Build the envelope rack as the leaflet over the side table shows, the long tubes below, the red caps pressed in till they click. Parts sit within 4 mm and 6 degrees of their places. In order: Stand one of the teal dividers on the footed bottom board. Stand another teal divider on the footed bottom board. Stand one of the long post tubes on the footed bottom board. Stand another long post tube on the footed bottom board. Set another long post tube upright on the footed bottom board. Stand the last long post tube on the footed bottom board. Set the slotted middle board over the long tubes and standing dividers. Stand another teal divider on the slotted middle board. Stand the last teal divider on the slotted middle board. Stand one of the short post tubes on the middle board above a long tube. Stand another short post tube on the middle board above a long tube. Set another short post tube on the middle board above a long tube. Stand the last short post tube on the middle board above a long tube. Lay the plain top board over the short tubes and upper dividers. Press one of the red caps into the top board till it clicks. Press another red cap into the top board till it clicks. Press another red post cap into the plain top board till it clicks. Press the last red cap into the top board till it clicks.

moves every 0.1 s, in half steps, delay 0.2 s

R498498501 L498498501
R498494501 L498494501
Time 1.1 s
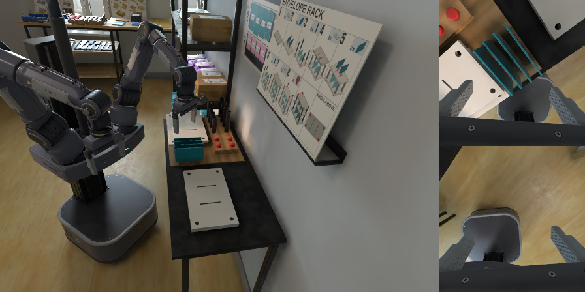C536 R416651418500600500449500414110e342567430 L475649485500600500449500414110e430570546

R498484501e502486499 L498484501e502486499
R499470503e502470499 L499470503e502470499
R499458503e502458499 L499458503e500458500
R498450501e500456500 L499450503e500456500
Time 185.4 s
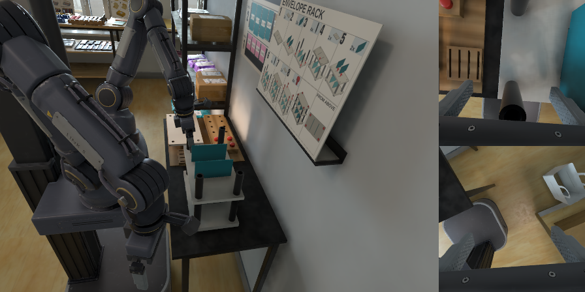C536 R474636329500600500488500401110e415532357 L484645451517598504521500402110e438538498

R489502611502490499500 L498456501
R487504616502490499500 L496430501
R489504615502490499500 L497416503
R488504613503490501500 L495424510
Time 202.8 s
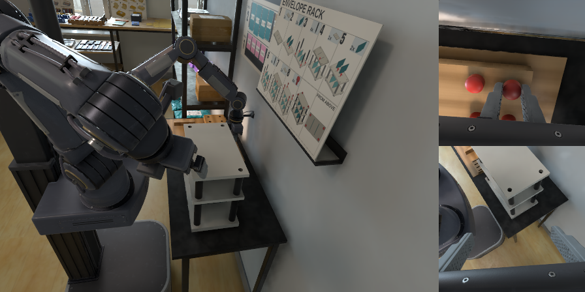C536 R485584346516581556596500472110e412532359 L532680506500600500520500402026e470576518

L485402467
L481404454
L479408448
L476408445
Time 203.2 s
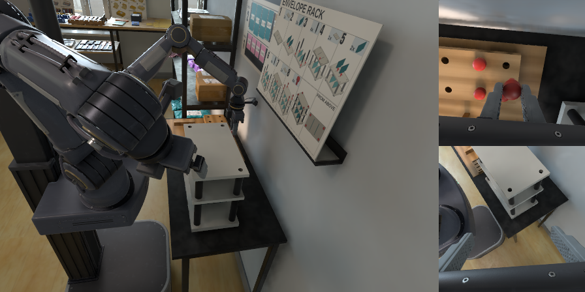C536 R485584346516581556596500472110e412532359 L530658499500600500520500402026e462562515

L476412445
L476412445
L476412445
L476410445
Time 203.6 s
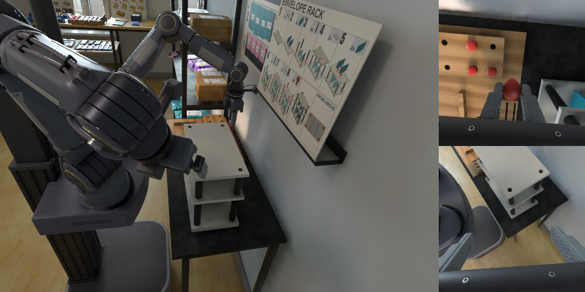C536 R485584346516581556596500472110e412532359 L525641489500600500520500402026e456554511

L478412446e478476484
L480418450
L482432457
L490448455
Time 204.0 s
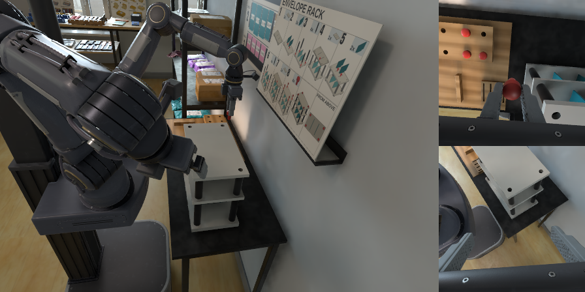C536 R485584346516581556596500472110e412532359 L521622477500600500520500402026e450547506

L498470448
L505482431
L508486413
L507486399
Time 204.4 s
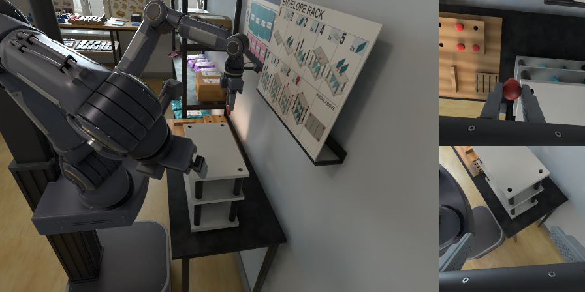C536 R485584346516581556596500472110e412532359 L520612464500600500520500402026e451545500

L507486393
L509488396
L511488396
L511488396
